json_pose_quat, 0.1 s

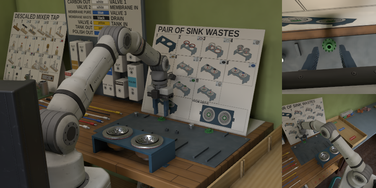R 736 -144 36, 1 0 -100, -40 -92 0, 44. Camera -828 -525 618, 92 27 -29, 27 -96 -5
{"arm": {"position": [0.736, -0.144, 0.036], "rotation": [0.001, 0.979, -0.203, 0.004], "gripper": 0.044}}

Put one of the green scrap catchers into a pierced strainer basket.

{"arm": {"position": [0.737, -0.144, 0.022]}}
